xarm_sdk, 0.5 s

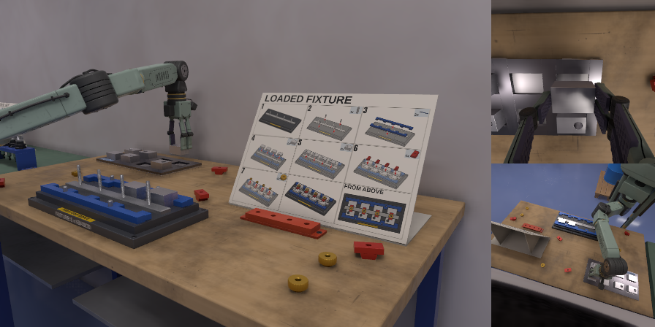R 844 153 944, 0 0 -100, 40 -92 0, 60. Base. Camera 448 -1133 1164, 44 87 -22, 89 -46 -2
arm.set_servo_cartesian([843.7, 152.6, 943.8, -180.0, 0.0, 23.5])
arm.set_gripper_position(422)
base.move(0.0, 0.0, 0.0)

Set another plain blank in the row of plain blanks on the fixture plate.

arm.set_servo_cartesian([808.0, 110.1, 953.6, -180.0, 0.0, 23.5])
arm.set_gripper_position(353)
